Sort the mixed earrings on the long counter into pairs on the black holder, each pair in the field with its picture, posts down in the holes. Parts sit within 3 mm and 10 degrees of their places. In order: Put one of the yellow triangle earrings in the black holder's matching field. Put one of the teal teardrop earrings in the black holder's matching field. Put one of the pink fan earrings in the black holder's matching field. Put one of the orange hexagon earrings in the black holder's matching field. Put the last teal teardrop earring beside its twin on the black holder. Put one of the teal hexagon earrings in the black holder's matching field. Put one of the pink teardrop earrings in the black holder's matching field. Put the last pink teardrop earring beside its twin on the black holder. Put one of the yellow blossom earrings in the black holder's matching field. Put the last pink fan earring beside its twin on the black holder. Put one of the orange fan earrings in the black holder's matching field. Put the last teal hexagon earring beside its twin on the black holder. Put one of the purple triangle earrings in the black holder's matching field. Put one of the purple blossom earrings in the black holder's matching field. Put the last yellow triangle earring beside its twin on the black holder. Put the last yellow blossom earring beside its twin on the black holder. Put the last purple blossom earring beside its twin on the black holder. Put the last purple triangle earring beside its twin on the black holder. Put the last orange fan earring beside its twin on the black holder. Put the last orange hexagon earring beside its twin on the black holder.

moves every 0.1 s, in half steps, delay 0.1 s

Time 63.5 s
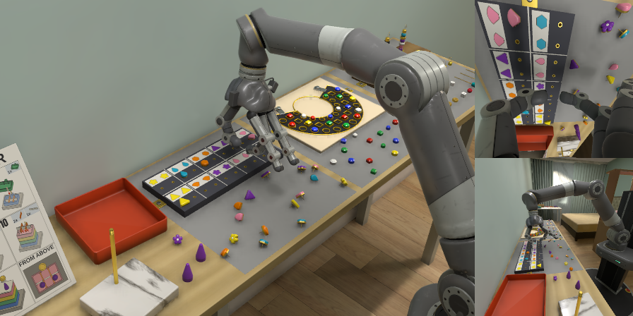C536 R513719553498598481580490441019t500478658i530623659m500520660r470624657e579639495

R589500488538424473500
R589498486538426481500
R585500487539428485500
R583502487539432491500
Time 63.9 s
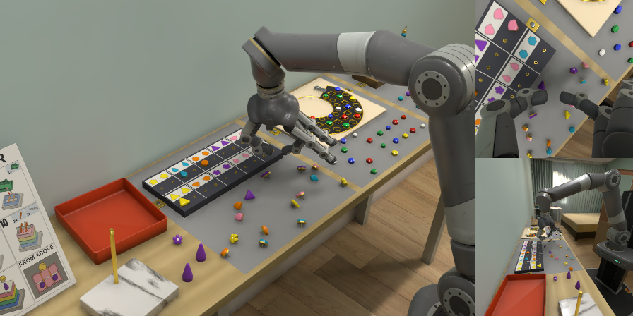C536 R533719552517597515598485490019t500478658i530623659m500520660r470624657e588627479

R579504487536436495500
R571510490532444497500
R558522493526456502500
R534530493516472503500
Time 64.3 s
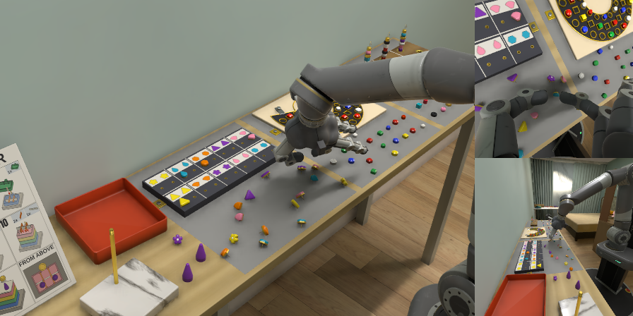C536 R549721550505589546593479530019t500478658i530623659m500520660r470624657e606619456

R516532495506486501500
R506526497502494500500
R504516500
hold
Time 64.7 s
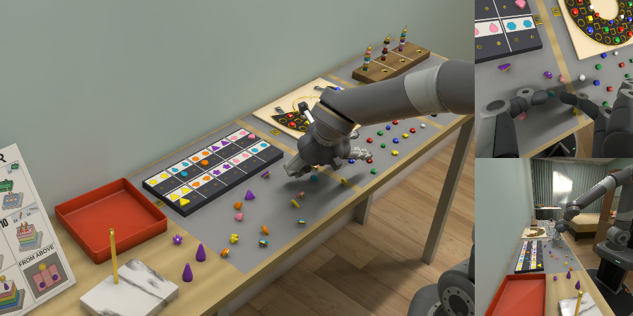C536 R552727550499586551590479539019t500478658i530623659m500520660r470624657e610618451

hold
hold
R500510502
R502520504
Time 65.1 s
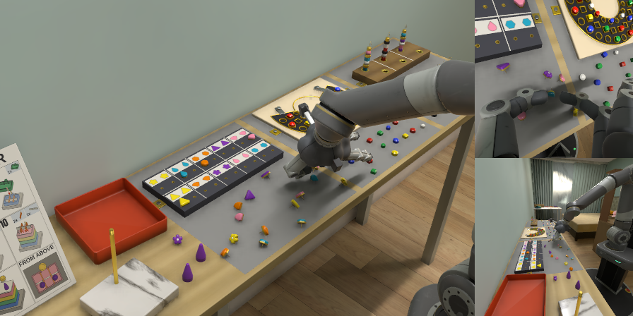C536 R552728550499586551590479539019t500478658i530623659m500520660r470624657e610618451

R502524504
R502522500
R500516500
R500510500
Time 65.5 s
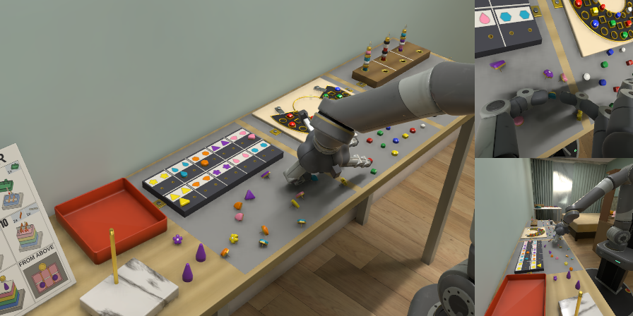C536 R553733550499586551590479539019t500478658i530623659m500520660r470624657e608618454

R500506500
hold
hold
R500500500
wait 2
Rt500505500i500502498m500495500
hold
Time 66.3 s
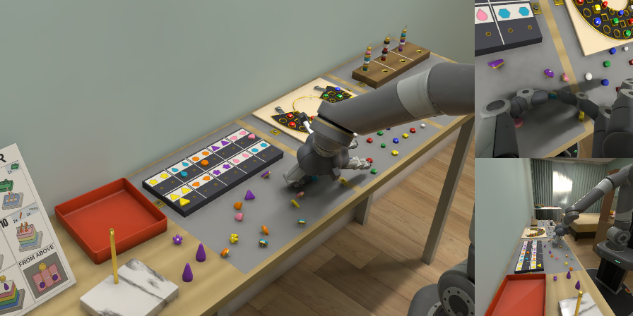C536 R553734550499586551590479539019t500478658i530623659m500520660r470624657e608618455

Rt500505500
Rt500504500m500495500
Rt500503500m500495500
Rt500503500m500495500
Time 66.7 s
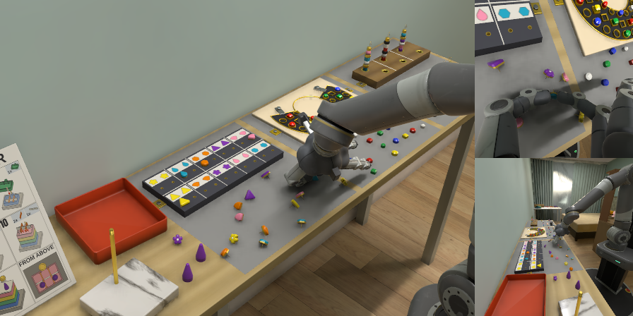C536 R553734550499586551590479539009t500483658i530622660m500515660r470624657e608618455

Rt500500498i500502498m500498498r500498502
Rt500500498i500499500r500496504
Ri500498501r500495504
Rt500502499i500499501m500497499r500493506
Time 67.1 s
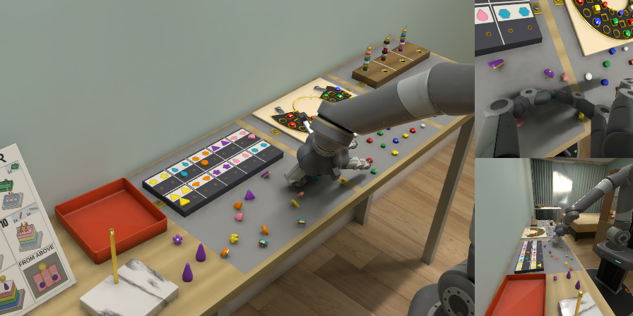C536 R553734550499586551590479539008t500482658i530620661m500514660r470623658e608618455

Ri500501499r500493505
hold
R500494500r500496503
R500484500i500498501
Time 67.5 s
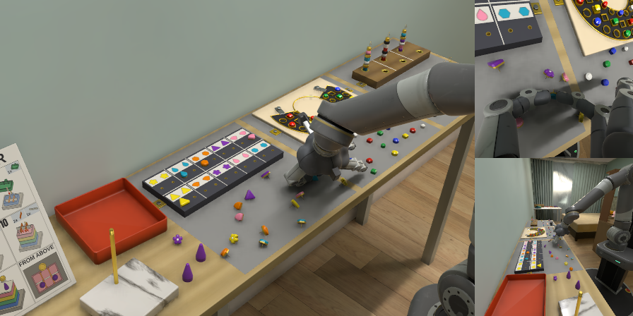C536 R553734550499586551590479539008t500482658i530618663m500514660r470615664e608618455

R500464500500498500500i500496503
R498440500
R494438499498492498500
R486456499494484499500
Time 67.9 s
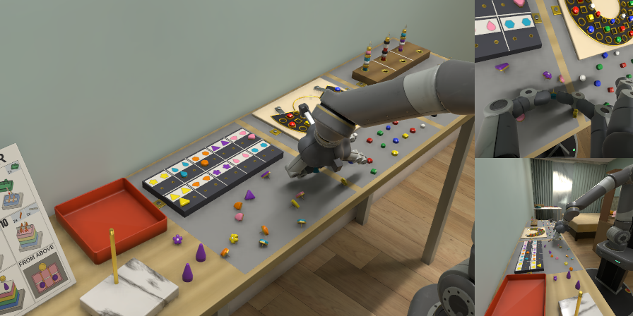C536 R552726550498586551589479539008t500483658i530615665m500514660r470613666e611618451

R476476502492472497500
R464492503487458493500
R456498502485450491500
R450500502485444491500
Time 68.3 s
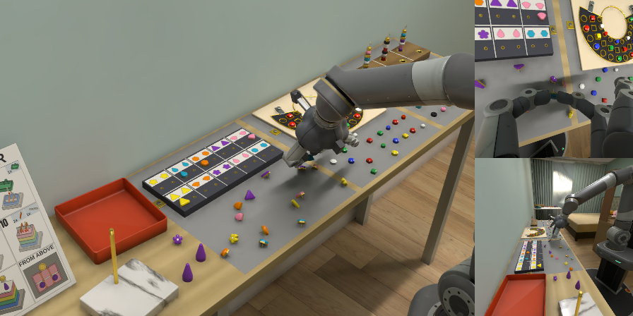C536 R547719550491589544578479559008t500483658i530614666m500514660r470613666e611618451

R448500500487440489500
R444500503489434485500
R438500503489430483500
R434500502490426481500e464518567
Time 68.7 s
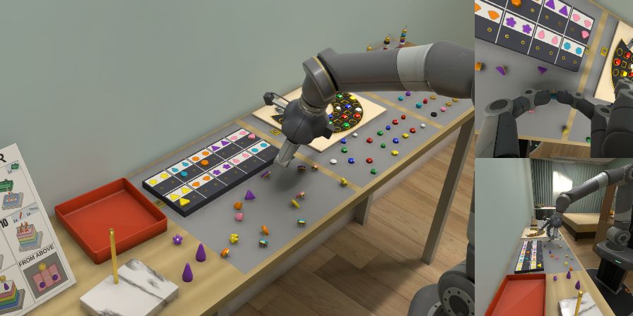C536 R535719550483595528541481589008t500483658i530614666m500514660r470613666e605619459

R430500500494422476500
R430498500498420476500
R426500498500420476500
R428500498506420477500
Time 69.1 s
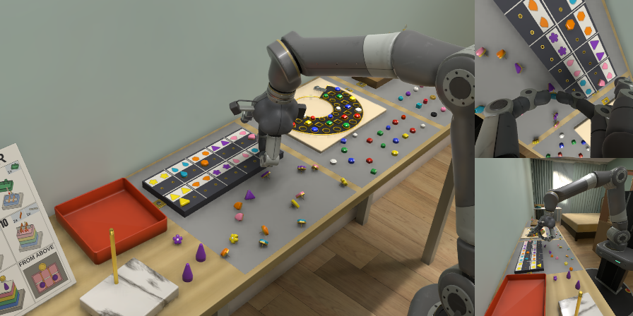C536 R519719550488598514480484597008t500483658i530614666m500514660r470613666e595624474

R428500498510420479500
R429500496512420479500
R430500498516420481500
R431500496519422486500
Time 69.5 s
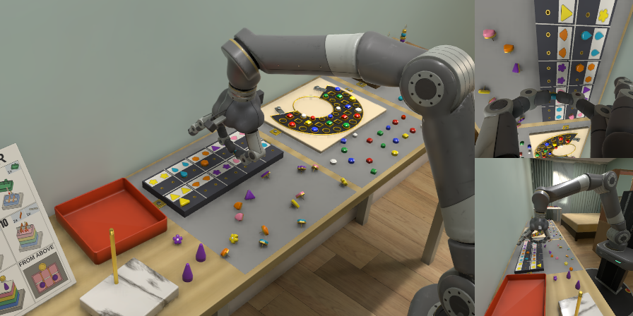C536 R504719549497599515425488565008t500483658i530614666m500514660r470613666e584631483

R435500495521424490500
R442500497519432492500
R451502496518444496500
R464510497514458499500
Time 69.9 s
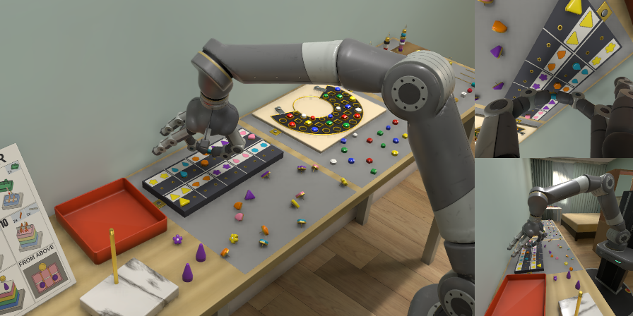C536 R489719549494596527401491512008t500483658i530614666m500514660r470613666e578634484

R476518498510470499500
R486528499506482501500
R494530501502494502500
R500524500500498502500
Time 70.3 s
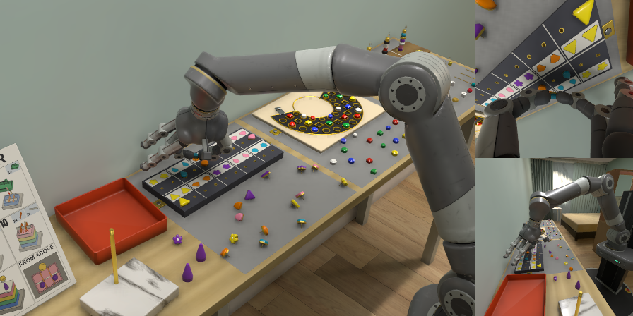C536 R482724549487594533401492486008t500483658i530614666m500514660r470613666e577634484

R500516500
R502506500500500500500
hold
hold
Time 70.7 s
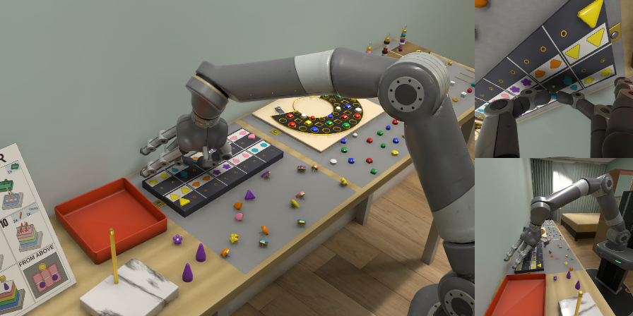C536 R482727549487594533402491485008t500483658i530614666m500514660r470613666e577635485

hold
R500502498504500502500
R500506498506500501500
R500508496
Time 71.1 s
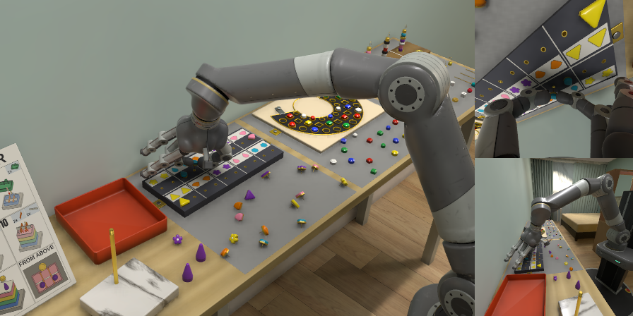C536 R482728548486593534402491485008t500483658i530614666m500514660r470613666e577634484

R500510498504500500500
R500508498
R500504498
hold
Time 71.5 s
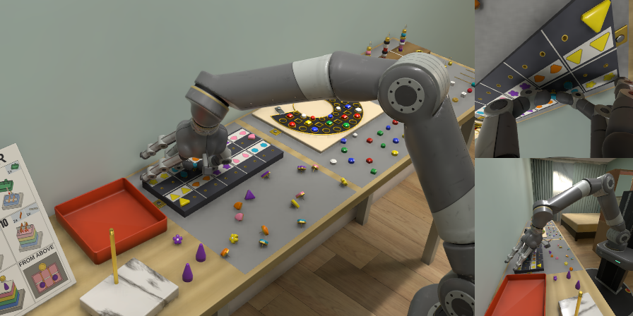C536 R482730548486592537402492484008t500483658i530614666m500514660r470613666e577634483

R500502502
hold
hold
Rt500501500i500499500
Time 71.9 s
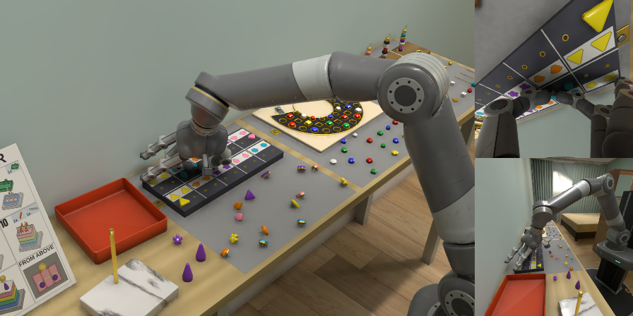C536 R482730548486592536402492484008t500483658i530614666m500514660r470613666e576634483

Rm500499500
Rt500499500i500501500m500501500
Rt500498500i500501500m500503500
Rt500496500m500504500
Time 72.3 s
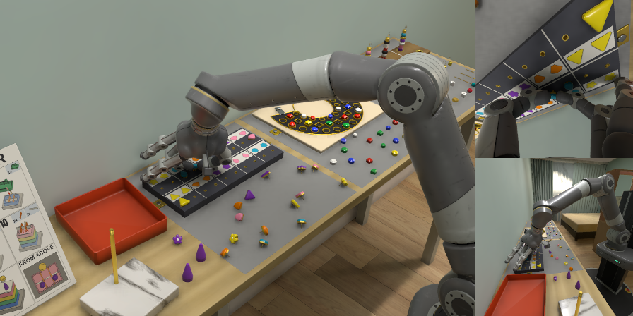C536 R482730548486592536402491484009t500482658i530615665m500514660r470613666e576634483

Rt500494500i500503498m500507500r500505497
Ri500511491r500508494
Ri500509492r500508493
Ri500509492r500506495
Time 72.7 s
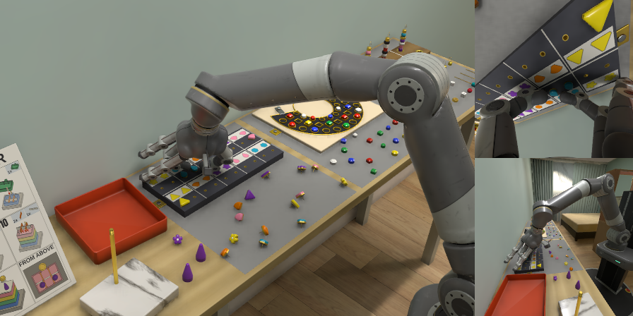C536 R482730548486592536402491484020t500477658i530619662m500521660r470619662e576634483

Ri500504496r500504496
R500498500r500503498
R500492500e506500505
R500482498
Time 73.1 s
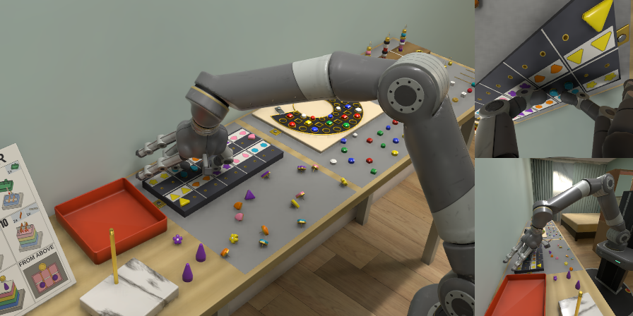C536 R482730548486592537402492484022t500476658i530624657m500521660r470624658e576634483

R504464496498502500500
R507450487494504501500
R522460470488508499500
R534476451482514496500
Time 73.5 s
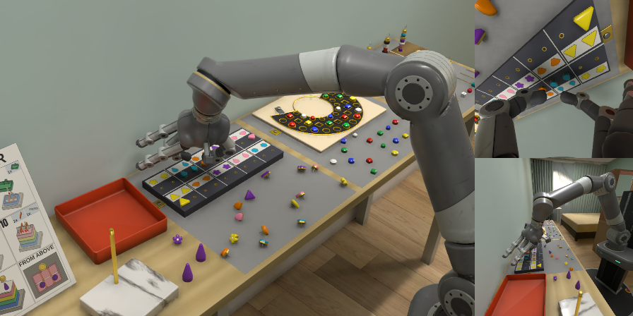C536 R484721546487593534401491487022t500476658i530624657m500521660r470624657e579633482

R546488432474520496500
R557496419468522497500
R563500414464524499500
R563502410462526499500
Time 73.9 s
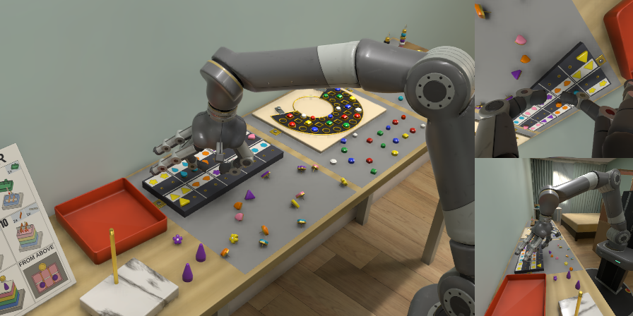C536 R495719530492598516400492504022t500476658i530624657m500521660r470624657e585628477

R565500410462526501500
R565500412462526503500
R565502412464526505500
R563506414464526507500
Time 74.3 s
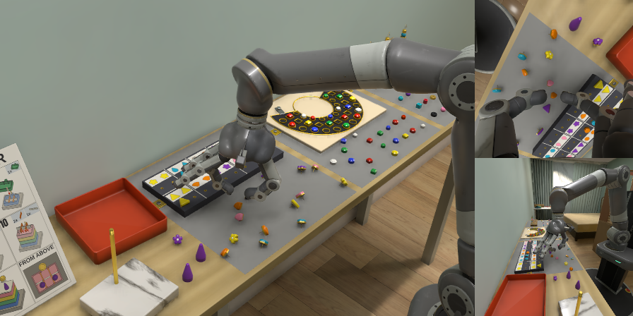C536 R509719510490599490404493525022t500476658i530624657m500521660r470624657e596623469

R554514425468522507500
R543522442474516506500
R527532464484510503500
R515534483492506503500
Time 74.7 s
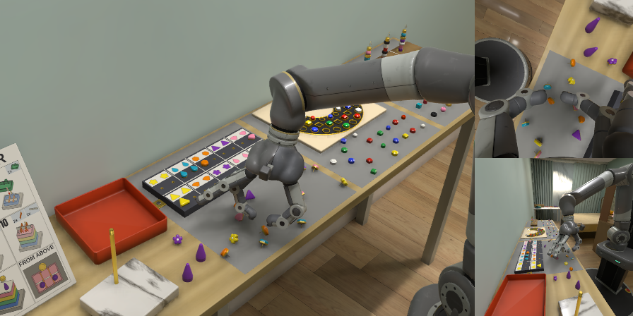C536 R520723494482595473409494541022t500476658i530624657m500521660r470624657e604619458

R505528494
R502516500
R500506500
hold
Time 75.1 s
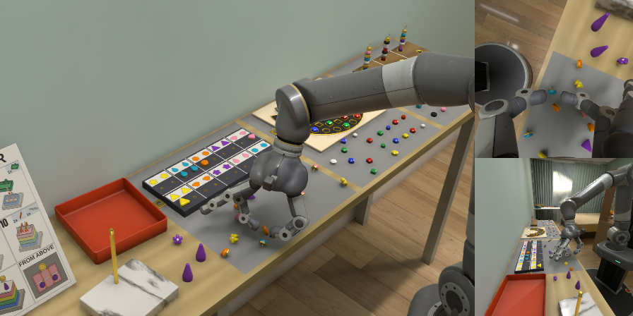C536 R521728493481594471410494542022t500476658i530624657m500521660r470624657e605619459

hold
R500510500
R500520500
R500524500
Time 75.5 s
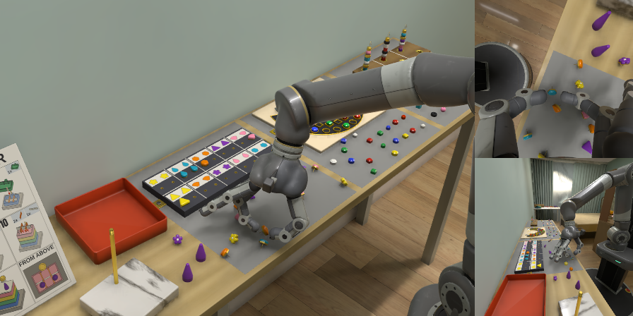C536 R521729493481594471409494542022t500476658i530624657m500521660r470624657e604619459

R500522502
R500516500
R500510500
R500506500
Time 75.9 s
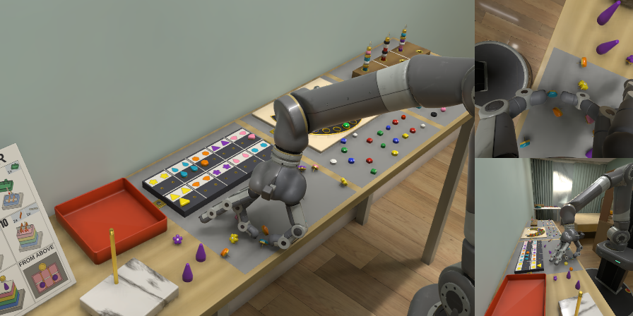C536 R521734493481594471409494542022t500476658i530624657m500521660r470624657e603620462

hold
hold
R500500500
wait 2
Rt500505500m500495500
hold
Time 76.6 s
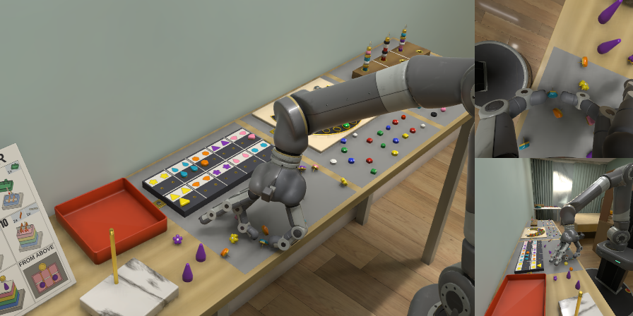C536 R521734493481594471409494542022t500476658i530624657m500521660r470624657e603620462

Rt500505500m500495500
Rt500504500m500494500
Rt500503500m500495500
Rt500499500m500498499
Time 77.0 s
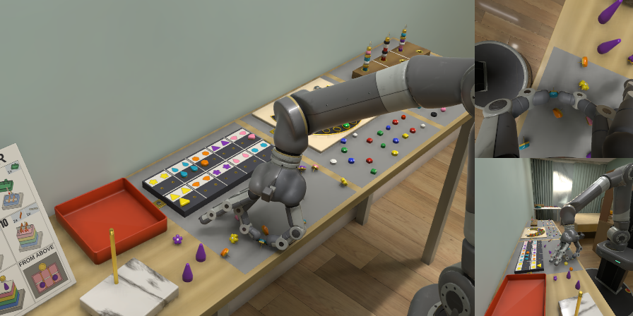C536 R521734493481594471409494542013t500481658i530624657m500516661r470624657e603620462

Rt500500498i500496504m500497497r500497502
Ri500494505r500496504
Rt500503498i500493506m500496498r500494505
Rt500503499m500497499r500493506
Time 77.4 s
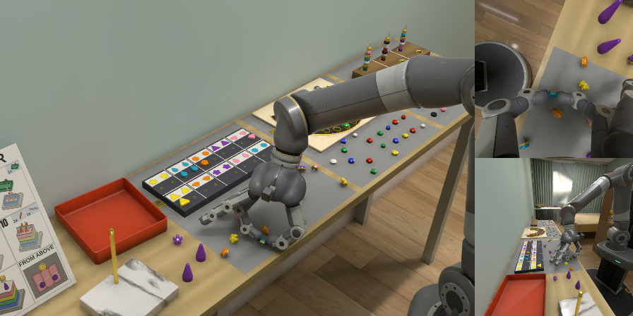C536 R521734493481594471409494542012t500480658i530622659m500515660r470622659e603620462

R500498500i500495504r500495504
R500488500
R500474500
R500450504500498498500i500498501r500499501
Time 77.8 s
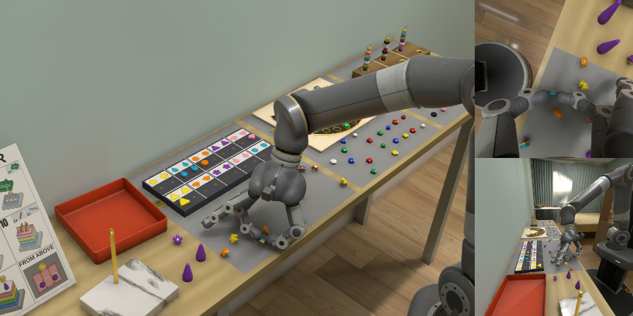C536 R521733493481594471409494542012t500480658i530615665m500516660r470616664e603620461

R501434512504494498500
R501444530510486495500
R500466550517476492500r500502499
R500486572525464492500
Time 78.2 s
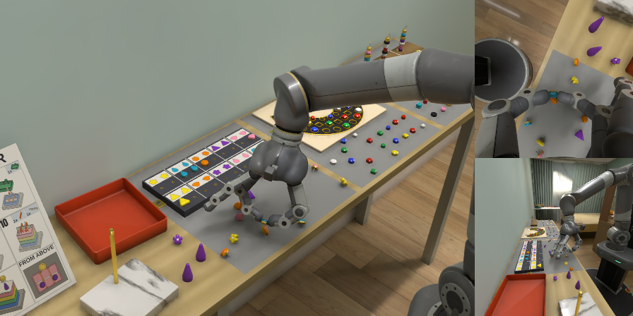C536 R521721496484595474407494537012t500480658i530613666m500516660r470615665e605619458

R502496588533456491500
R502500598538450495500
R503500602540448499500
R505500602540450503500
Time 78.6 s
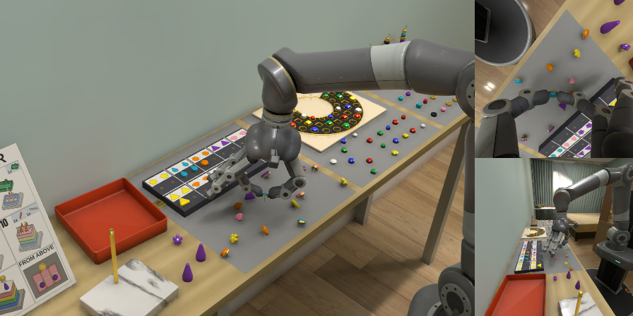C536 R522719516494600494400495504012t500480658i530613666m500516660r470616665e601620464

R505500602541448507500
R507502604541448513500
R509502602540448517500
R508502598536450519500
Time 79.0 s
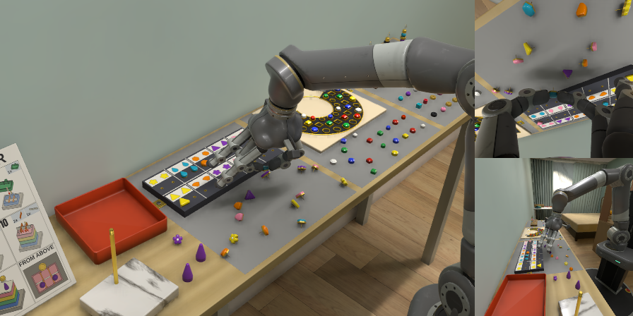C536 R522719539487597520407495463012t500480658i530613666m500516660r470616665e603620464

R508504594532454521500e523500514
R509512582526462520500e522504526
R510522565522470518500e519506535
R503530540513480513500
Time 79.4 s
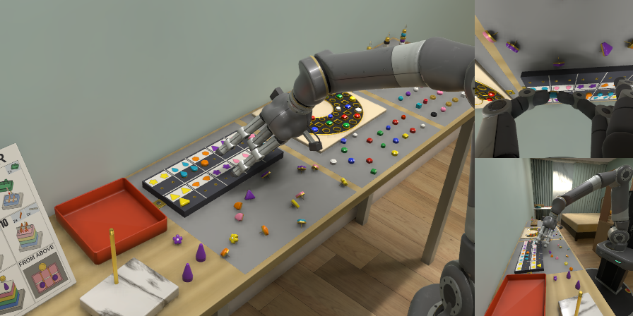C536 R524721560464588532426495433012t500480658i530613666m500516660r470616665e607621468

R504534520507492507500
R501526508504498504500
R500514500
R500506498
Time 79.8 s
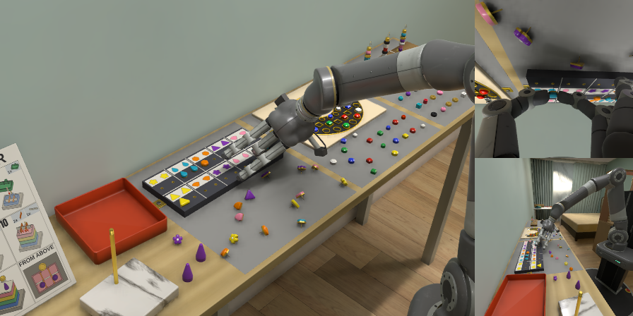C536 R524727566456583534433495426012t500480658i530613666m500516660r470616665e609622474

R500502500
hold
hold
R500504500502498498500
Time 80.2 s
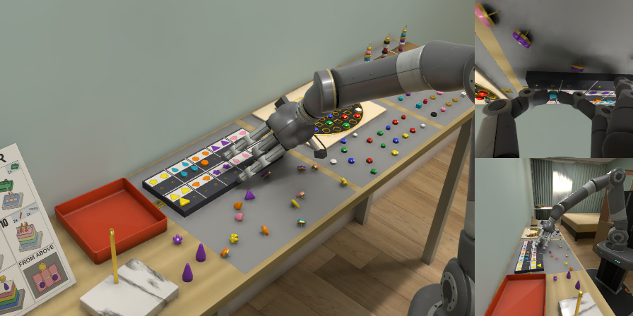C536 R524728565456583535433495426012t500480658i530613666m500516660r470616665e609622474

R500508500506498496500
R500512500
R500512500502500498500
R500510502
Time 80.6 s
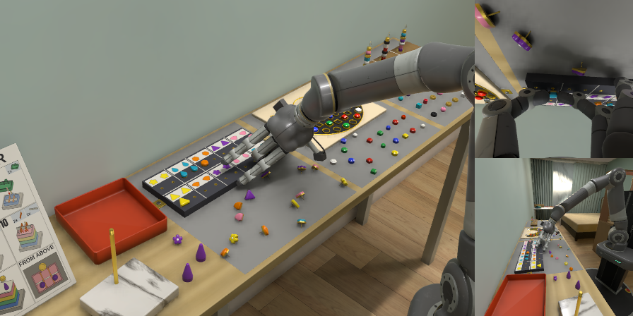C536 R524730566457583536434499425012t500480658i530613666m500516660r470616665e608622475

R500508500
hold
hold
hold
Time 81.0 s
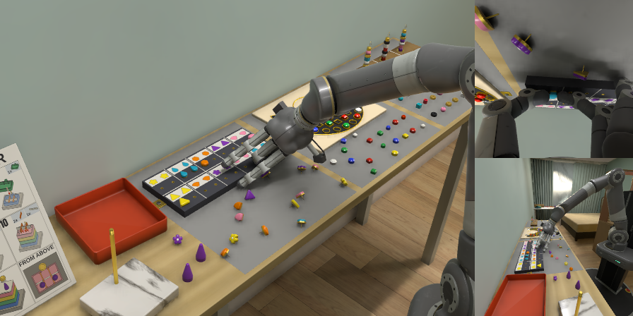C536 R524731566458583536434499425012t500480658i530613666m500516660r470616665e607622475

Rt500501499m500498499r500501499
Rt500501500m500499500r500501500
Rt500498500m500502500
Rt500497500m500503500r500501499
Rt500496500m500504500
Rt500498500i500505496r500505497
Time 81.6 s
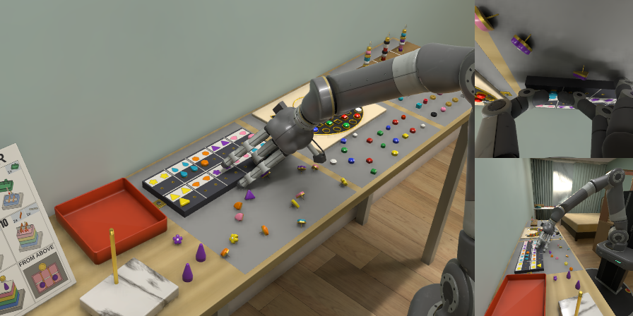C536 R524731566458583536434499425015t500479658i530613666m500517660r470615665e607622475

Ri500508494r500507495
hold
R500496500i500506495r500504496
R500488500t500501500i500504497r500503497
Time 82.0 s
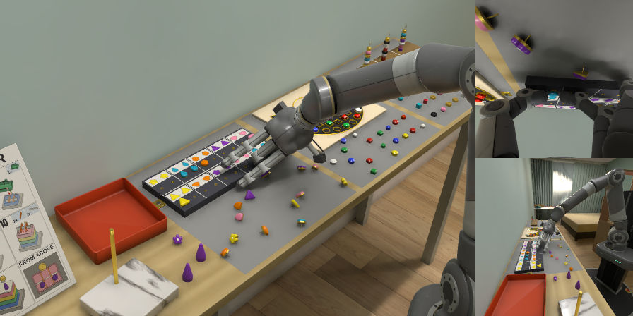C536 R524731566458583536434499425019t500477658i530620661m500520661r470621661e607622475

R502470496498500498500i500503497r500503498
R505450492493500493500
R511450483485500485500i500501499r500501499
R516468471472502474500
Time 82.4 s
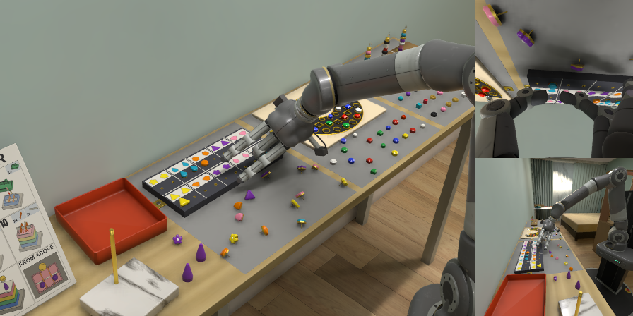C536 R525724565460585535434499425019t500478658i530623658m500520661r470624657e608621472

R521482466465502469500
R523490464461502467500
R525494462459502465500
R525500460459502463500
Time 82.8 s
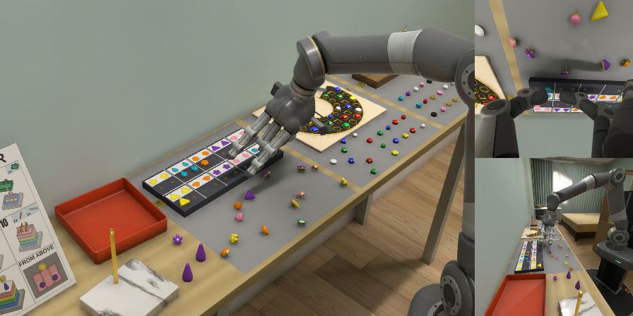C536 R529719557479597513433495426019t500478658i530625657m500520661r470624657e605623476

R524502458457500462500
R524504458455498462500
R526506458453498462500
R526508456453500462500
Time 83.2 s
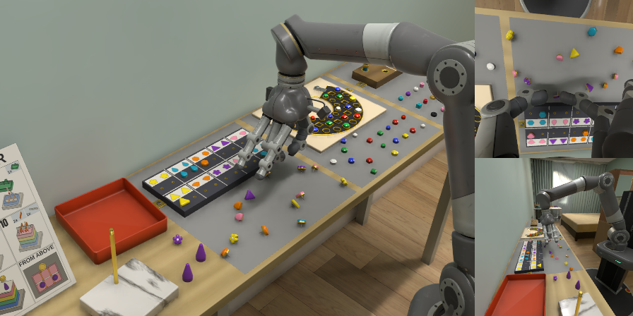C536 R536719547506598482431491428019t500478658i530625657m500520661r470624657e597630489

R526516454453498462500
R526524454453496462500
R519532466463498471500
R510536479478500482500
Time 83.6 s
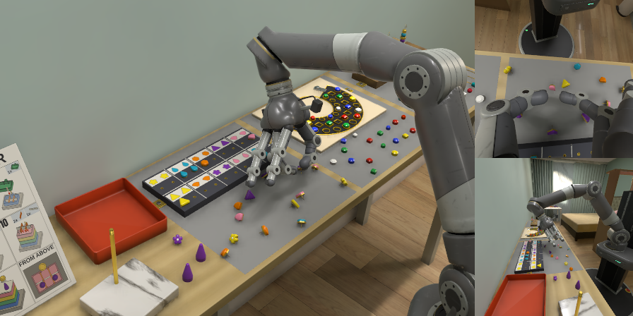C536 R543722536532581450429486431019t500478658i530625657m500520661r470624657e587641502

R507526489489498491500
R502516496
hold
hold
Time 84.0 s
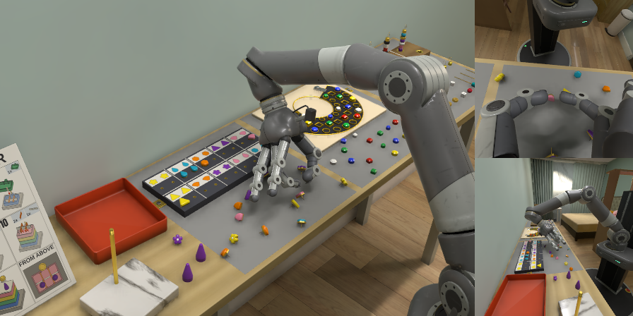C536 R544727533538572443428484432019t500478658i530625657m500520661r470624657e584646507

hold
R500510500500502500500
R500522500
R502526502
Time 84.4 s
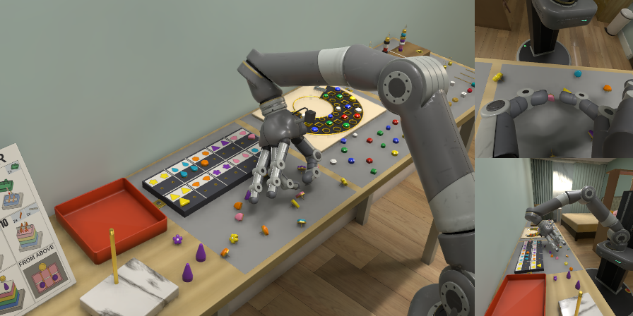C536 R544729533538572442428485433019t500478658i530625657m500520661r470624657e584646507

R502522500500502500500
R500516500
R500510500
R500506500
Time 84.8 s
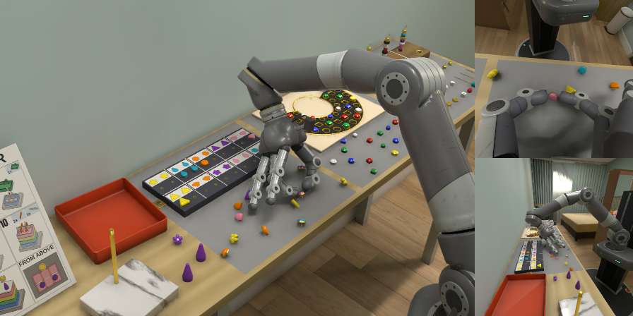C536 R544733533538572442427485434019t500478658i530625657m500520661r470624657e584648508

hold
R500502500
hold
hold
